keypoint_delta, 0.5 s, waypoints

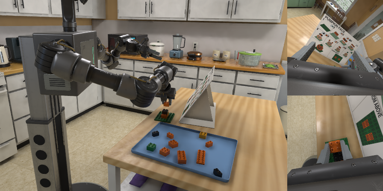R 148 452 1221, 19 81 55, 94 0 -33, 31. L 107 218 1472, 90 28 -34, -21 -40 -89, 110. Camera 537, 1 32 95, 100 -2 0

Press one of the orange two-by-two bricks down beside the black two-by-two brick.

R500513503528499491471499511 L500500499499499500499499500
